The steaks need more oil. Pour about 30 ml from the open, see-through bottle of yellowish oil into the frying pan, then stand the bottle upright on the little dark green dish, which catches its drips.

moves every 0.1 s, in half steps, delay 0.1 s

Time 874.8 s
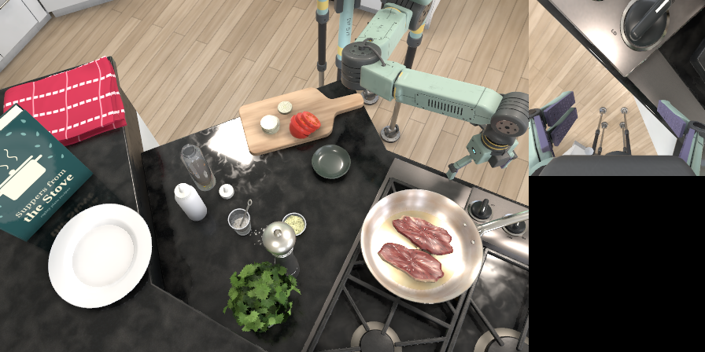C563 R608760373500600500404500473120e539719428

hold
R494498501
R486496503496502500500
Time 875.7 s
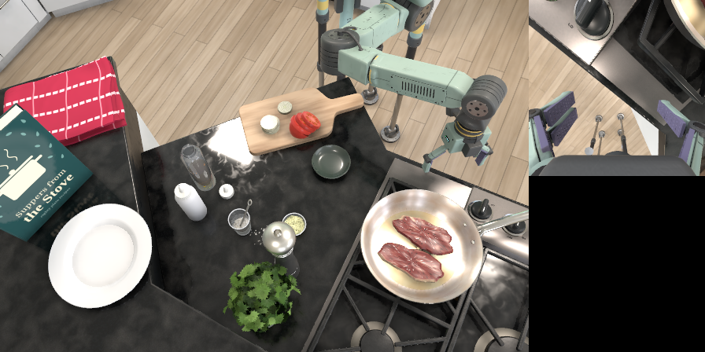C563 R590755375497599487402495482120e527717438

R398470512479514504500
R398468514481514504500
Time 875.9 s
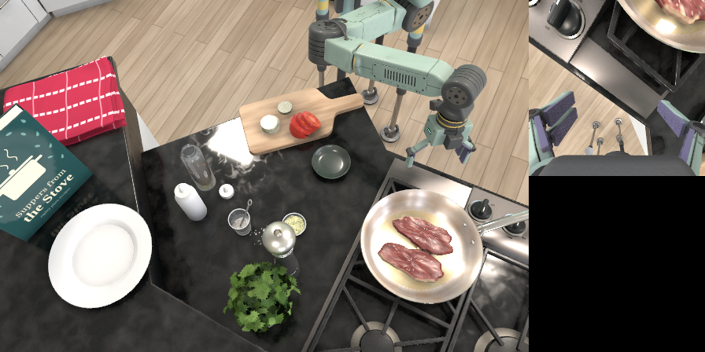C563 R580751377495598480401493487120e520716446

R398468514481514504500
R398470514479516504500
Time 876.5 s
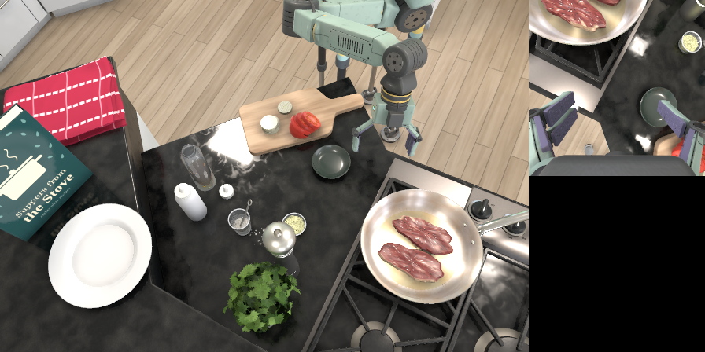C563 R547741381487590459401488505120e504717471

R398474514479514506500
R396480513479516506500
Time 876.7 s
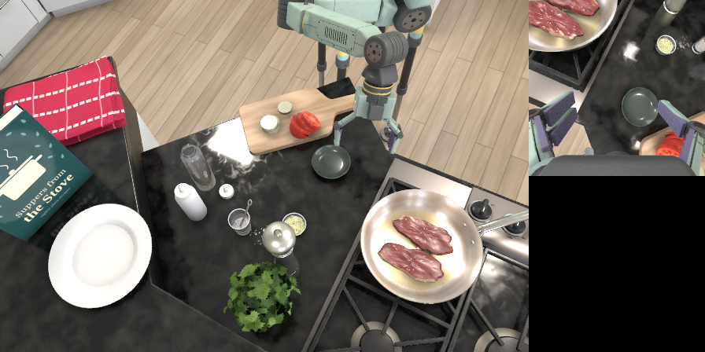C563 R536738383484587453401488511120e500718479

R394484513479516504500
R394490513477516504500
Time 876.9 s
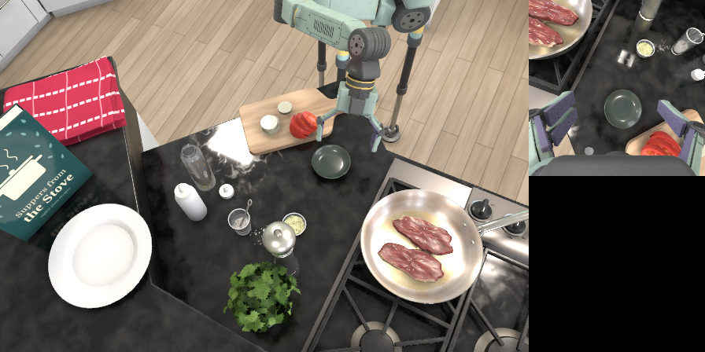C563 R524736384479583448403487518120e498720487

R396494513477514504500
R396498513479514504500
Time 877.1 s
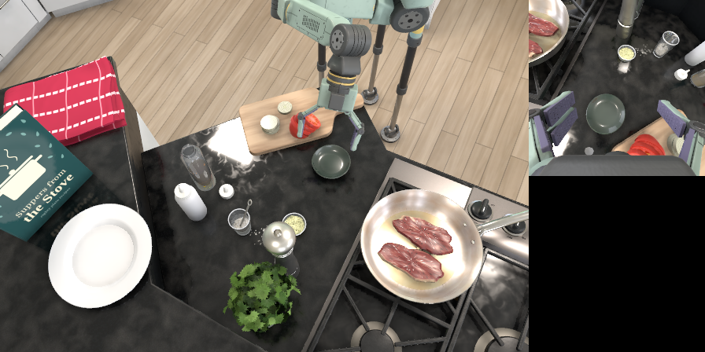C563 R510735386474577441404488526120e495726498

R394500513479516504500
R392500513477516506500
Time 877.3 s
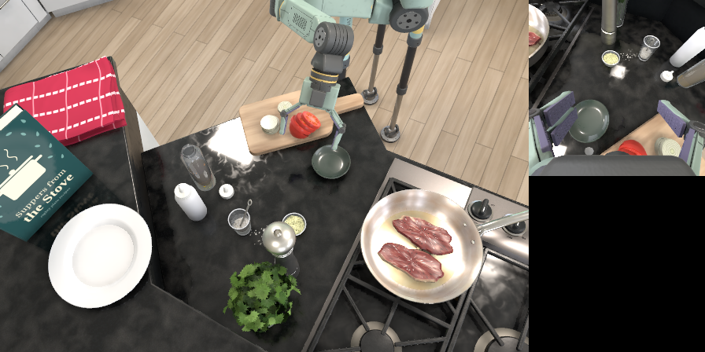C563 R501735387471573438406489531120e495728501

R396498513477514506500
R396498515479514504500e498546540
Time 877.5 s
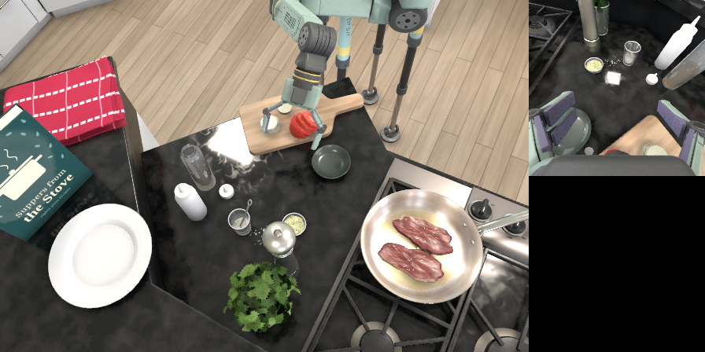C563 R490735388466567434408490537120e494733507

R392498515477516504500e498550534
R396498513477516504500e499548526
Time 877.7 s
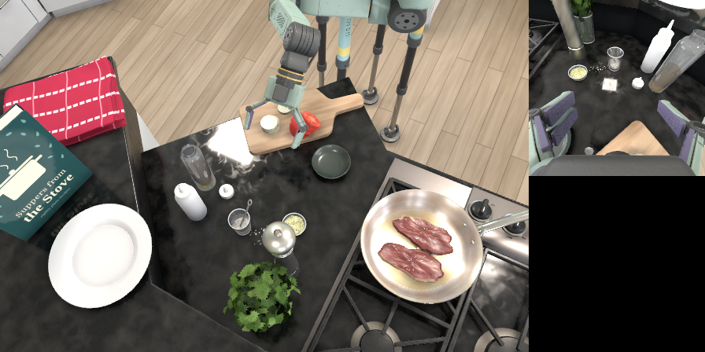C563 R478735390462561431410492542120e494738511

R396498513479516504500e500550520
R400500514479514504500e501554510
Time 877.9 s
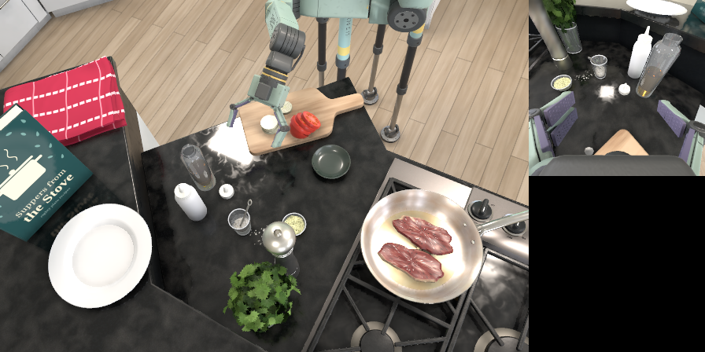C563 R464734392456554428413495550120e494746515

R410500513481512504500e503548508
R425496510483512504500
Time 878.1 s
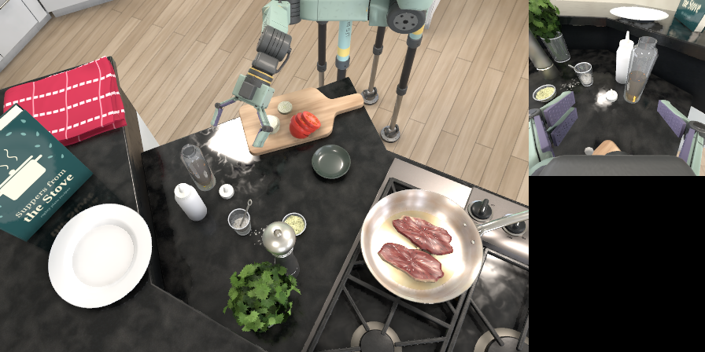C563 R456735393453549427415497553120e494749515

R447496509487510505500
R463504504492506501500e501526494
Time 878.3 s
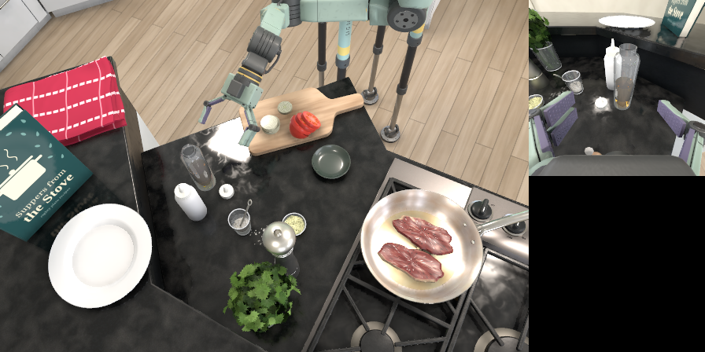C563 R449734395449545426417499556120e494752516

R482502500e501526492
hold
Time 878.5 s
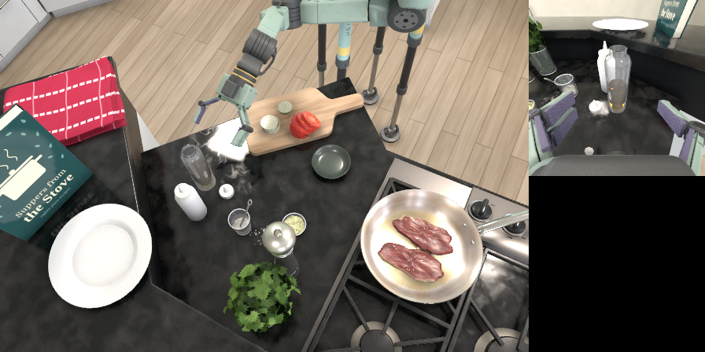C563 R445734395448543426418500558120e494754516

hold
R500500500
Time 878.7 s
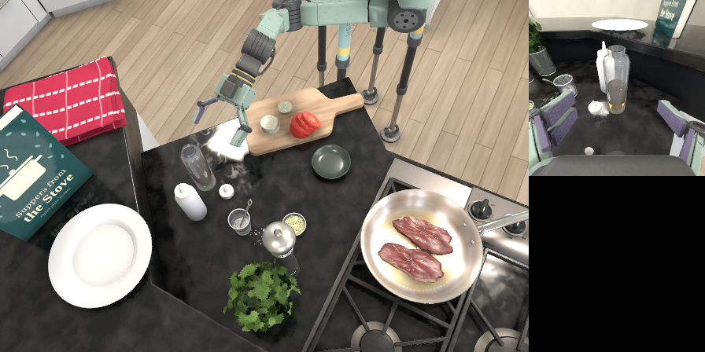C563 R445734395448543426418500557120e494756515

R500500500500500500497
R497502494
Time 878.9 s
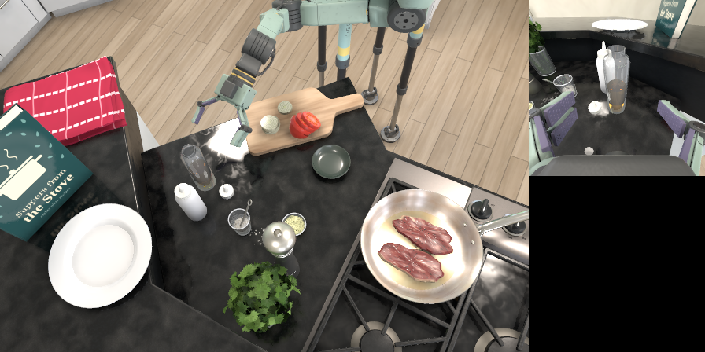C563 R445734395448543426418500558120e494756515

R490508485500500502483
R477516469
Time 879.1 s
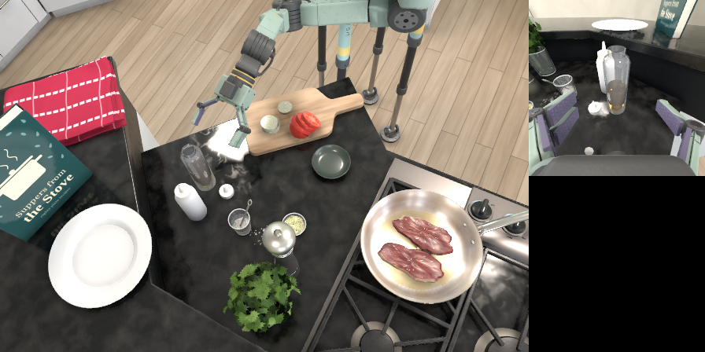C563 R445735394448543426418500557116e494756515

R467524452500500500475
R462528442
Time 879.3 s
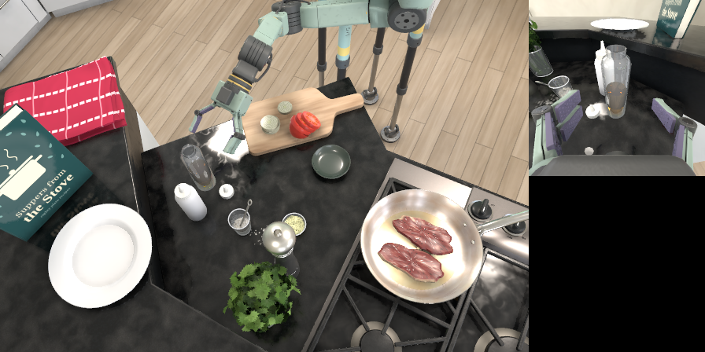C563 R442737390448542426418500557104e494756512

R462530442500502500478
R465526450
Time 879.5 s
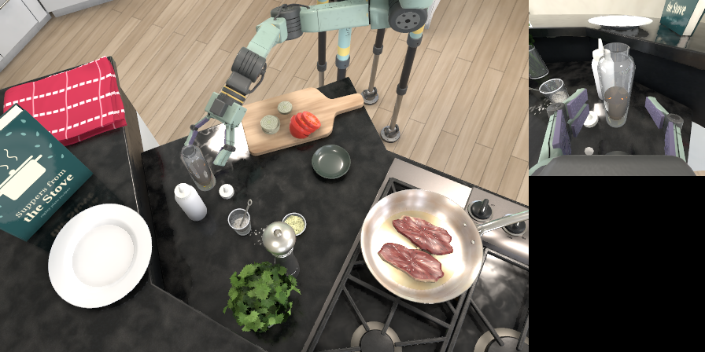C563 R437740384448543426418500557086e493756507

R472520461498500500494
R482514476
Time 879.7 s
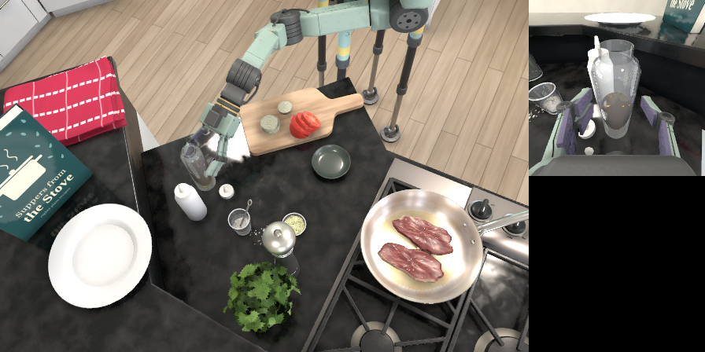C563 R434743378448543426419500558077e493756501

R490508485
R495504491
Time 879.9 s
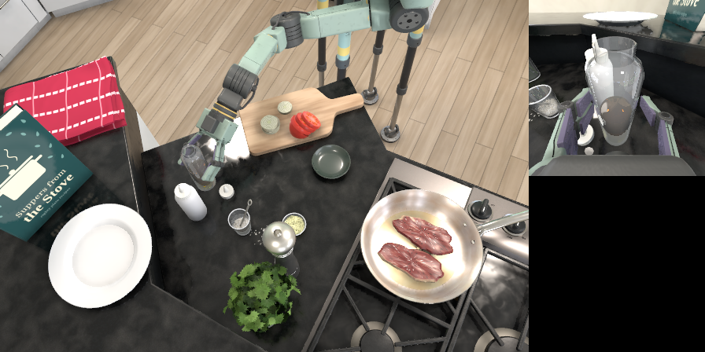C563 R432744376448542426418501558075e493756499

hold
hold
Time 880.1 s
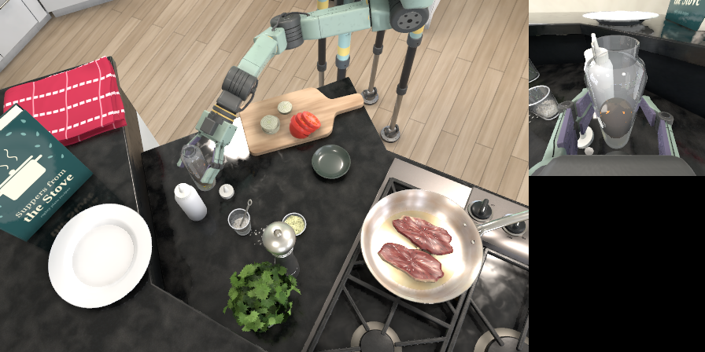C563 R432744375448542426418501558075e493756498

R500500502500500502477
hold
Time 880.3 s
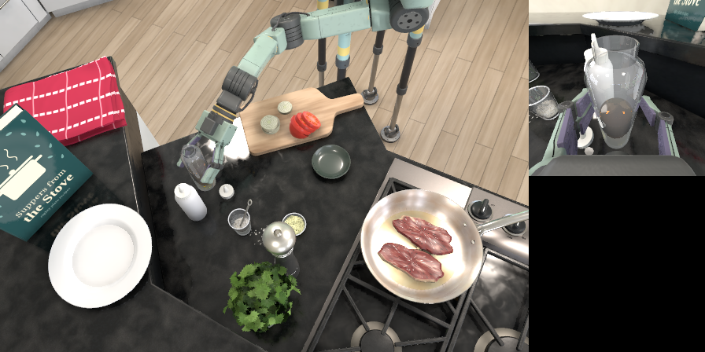C563 R432744376448542426418500558075e493756498

R500500500
hold
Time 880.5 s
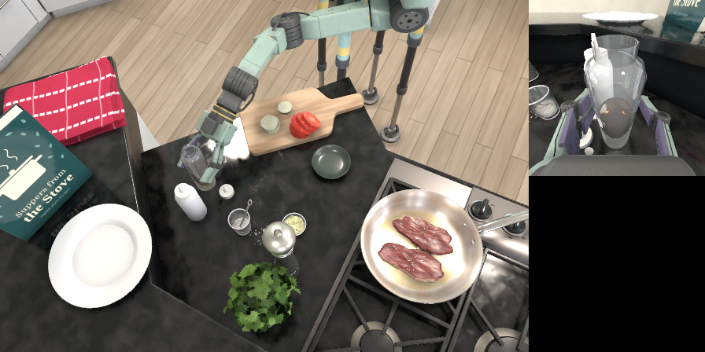C563 R432744376448542426418500558067e493756498

hold
hold
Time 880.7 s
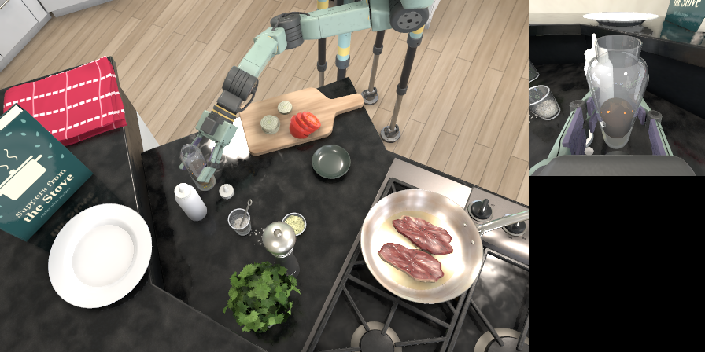C563 R432744376448542426418500558054e493756498

R500500500500500498497
hold
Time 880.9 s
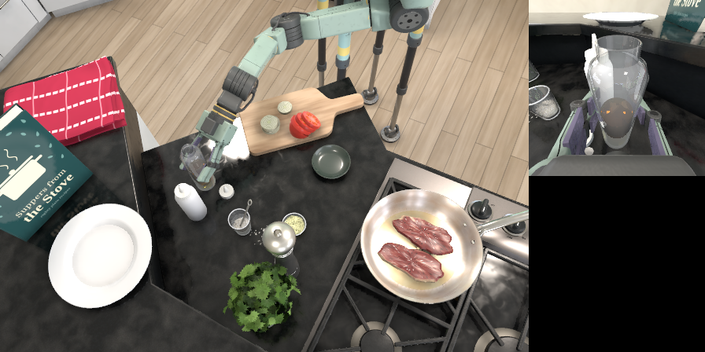C563 R432744376448542426418500558054e493756498

R500500500500500500500
hold
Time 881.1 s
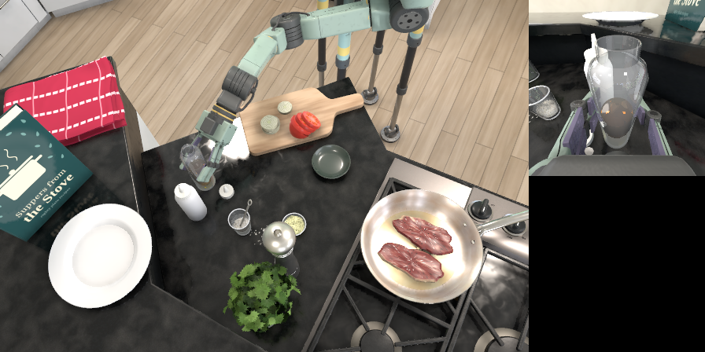C563 R432744376448542426418500558053e493756498

R500498500
R502486502
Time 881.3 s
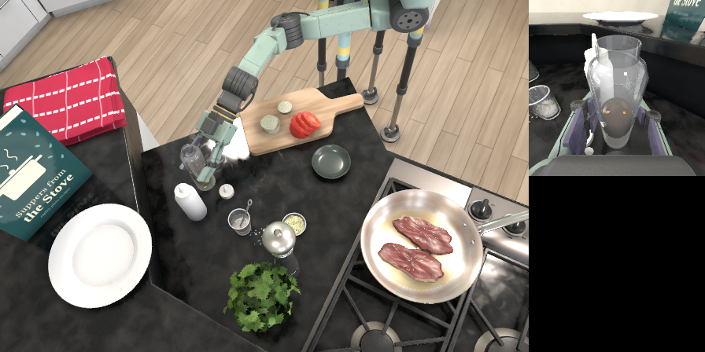C563 R432744376448542426418500558053e493756498

R503468506
R507444509
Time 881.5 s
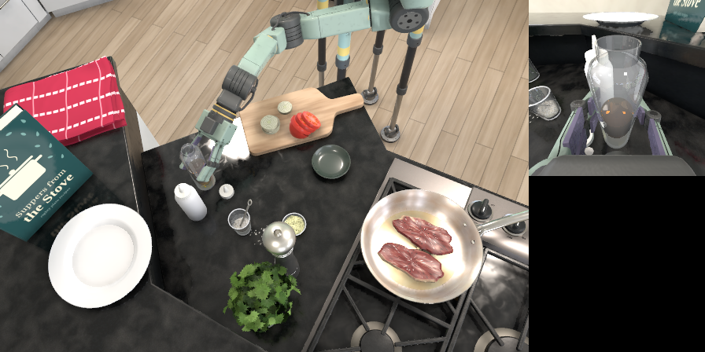C563 R432743376448542426418500558053e493756498

R507432511
R507442509
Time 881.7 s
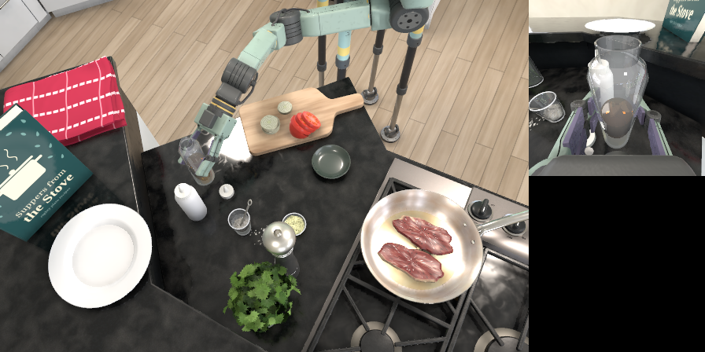C563 R433736377448542426418500558053e493752498

R505462507
R502482502
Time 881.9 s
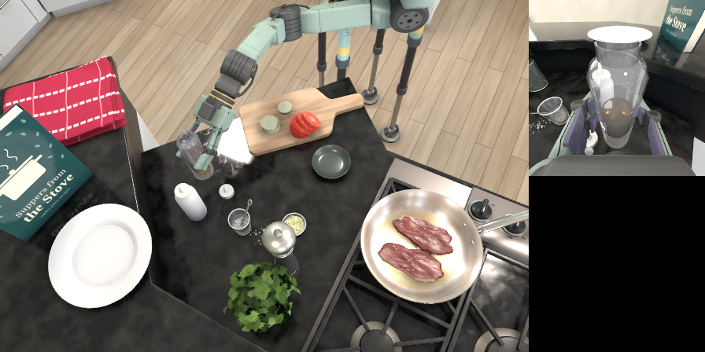C563 R433730378448542426418500558053e493748498

Re498502496
hold
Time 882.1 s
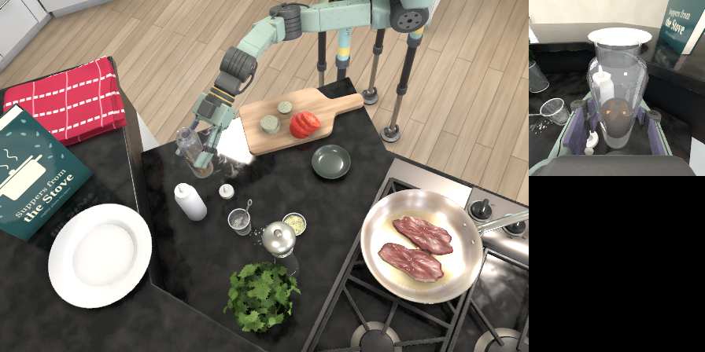C563 R433729378448542426418500558053e493747498

hold
R500498502
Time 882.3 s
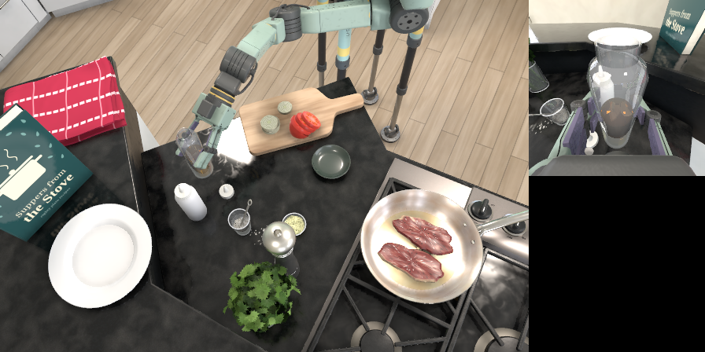C563 R433729378448542426418500558053e493748497

hold
hold
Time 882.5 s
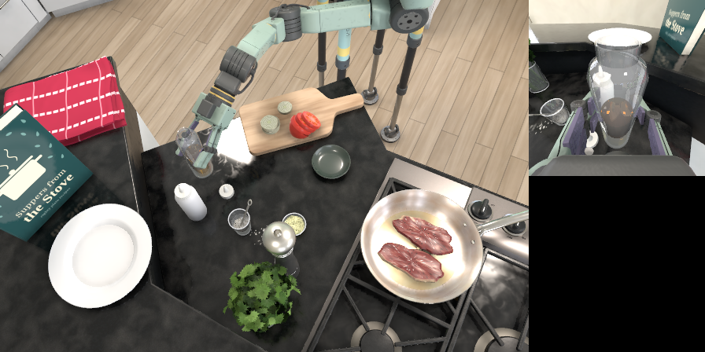C563 R433729378448542426418500558053e493748497

hold
hold
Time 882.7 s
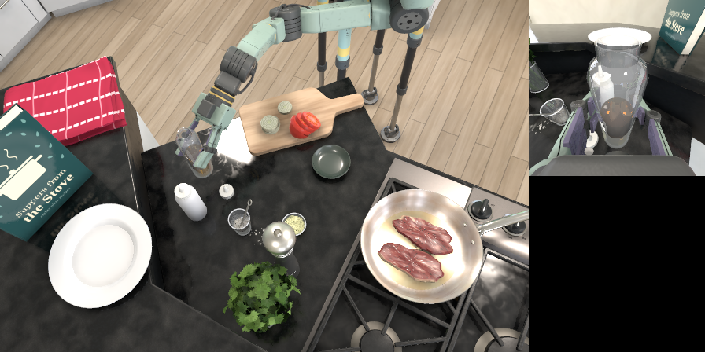C563 R433729378448542426418500558053e493748497

hold
hold
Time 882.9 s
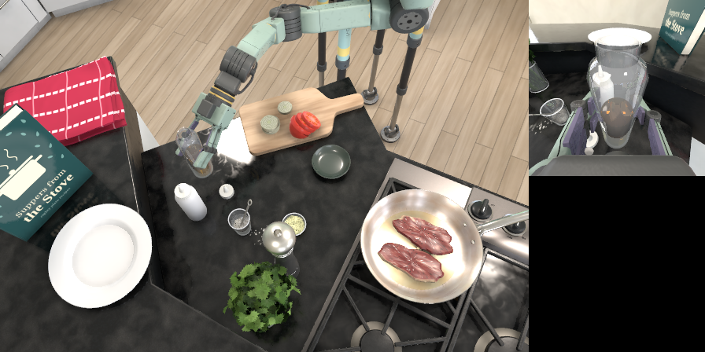C563 R433729378448542426418500558053e493748497

hold
hold
